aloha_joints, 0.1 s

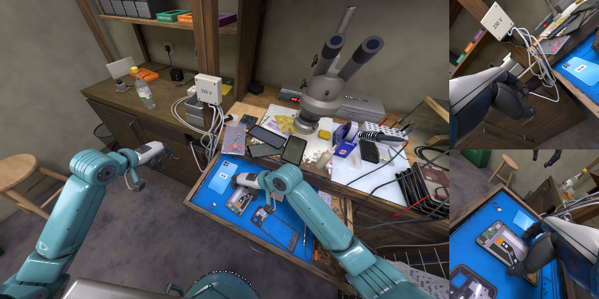R joints 34 17 -41 103 38 -70 -17, 469 -29 25, 1 1 -100, 48 88 1, 74, tips 15 3 125, 21 92 125, 4 91 125. L joints 9 29 4 133 32 -73 4, 487 269 145, 25 -6 -97, -93 25 -26, 32, tips 15 -23 125, 21 -70 125, 4 -70 125. Torso joints 197. Base. Camera 194 11 585, 65 9 -75, 14 -99 0
[0.155, 0.507, 0.076, 2.322, 0.557, -1.267, 0.077, 0.33, 0.015, -0.023, 0.125, 0.021, -0.070, 0.125, 0.004, -0.070, 0.125, 0.590, 0.302, -0.712, 1.795, 0.657, -1.223, -0.297, 0.77, 0.015, 0.003, 0.125, 0.021, 0.092, 0.125, 0.004, 0.091, 0.125, 0.197, 0.000, 0.000, 0.000]

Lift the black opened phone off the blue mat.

[0.155, 0.507, 0.076, 2.322, 0.557, -1.267, 0.077, 0.33, 0.015, -0.023, 0.125, 0.021, -0.070, 0.125, 0.004, -0.069, 0.125, 0.588, 0.301, -0.714, 1.788, 0.657, -1.214, -0.302, 0.77, 0.015, 0.002, 0.125, 0.021, 0.092, 0.125, 0.004, 0.091, 0.125, 0.197, 0.000, 0.000, 0.000]
